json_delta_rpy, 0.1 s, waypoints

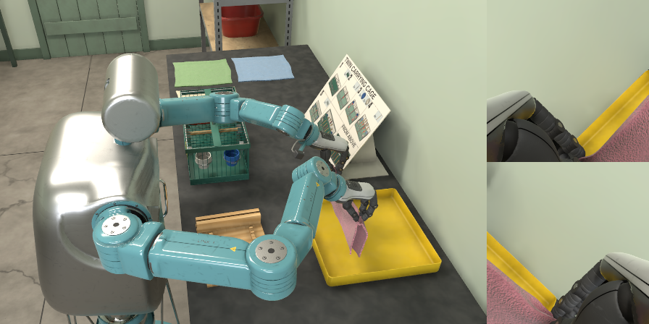R 652 -103 1003, 24 1 -97, 97 3 24, 2, tips 16 34 125, 22 51 126, 8 51 125. L 654 89 1002, 24 -1 -97, -97 5 -24, 0, tips 15 -32 125, 21 -48 125, 3 -45 125. Base. Camera 215 -947 1855, 13 79 -60, 99 -16 -1

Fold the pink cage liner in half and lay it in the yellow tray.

{"right": {"position": {"x": 0.0, "y": 0.1, "z": 0.8}, "grip": 0.00, "thumb": {"thumb_x": 4.0, "thumb_y": 37.4, "thumb_z": -18.5}, "index": {"index_x": -4.4, "index_y": -26.4, "index_z": -14.1}, "middle": {"middle_x": -3.2, "middle_y": -11.7, "middle_z": -6.7}}, "left": {"position": {"x": -0.2, "y": 0.3, "z": 1.2}, "thumb": {"thumb_x": 4.8, "thumb_y": -37.4, "thumb_z": -17.0}, "index": {"index_x": -3.9, "index_y": 22.2, "index_z": -12.1}, "middle": {"middle_x": 2.3, "middle_y": 10.5, "middle_z": -6.2}}, "base": {"forward": 0.0, "left": -0.3, "turn_left": 0.0}}
